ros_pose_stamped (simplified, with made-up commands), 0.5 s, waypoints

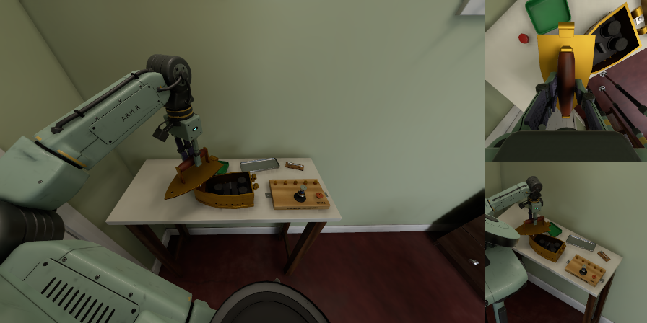R 543 323 186, 0 0 -100, -18 -98 0, 28. Base. Camera 235 31 520, 70 28 -66, 37 -93 0
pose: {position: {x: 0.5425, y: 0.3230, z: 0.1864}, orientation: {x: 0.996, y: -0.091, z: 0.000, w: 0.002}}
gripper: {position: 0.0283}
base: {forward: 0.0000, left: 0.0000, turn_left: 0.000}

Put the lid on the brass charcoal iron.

pose: {position: {x: 0.5814, y: 0.2561, z: 0.1960}, orientation: {x: 0.909, y: -0.418, z: 0.002, w: -0.001}}
gripper: {position: 0.0146}
base: {forward: -0.0002, left: 0.0001, turn_left: 0.000}
